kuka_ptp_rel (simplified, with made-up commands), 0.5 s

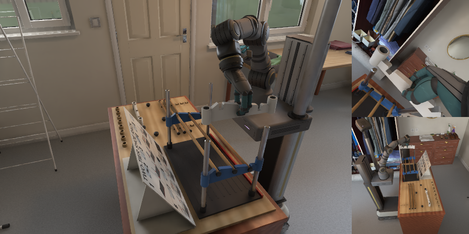R joints -29 27 12 60 23 70 -52, 419 377 389, -1 -1 -100, 5 100 -1, 8, tips 14 31 104, 19 52 105, 4 51 103. Torso joints 589. Base. Camera 754 856 704, -25 -82 -51, -95 30 -2

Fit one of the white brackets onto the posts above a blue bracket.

PTP_REL {A1 -0.97, A2 4.25, A3 0.60, A4 -4.92, A5 -0.79, A6 1.55, A7 -1.37}
GRIP(0.0)
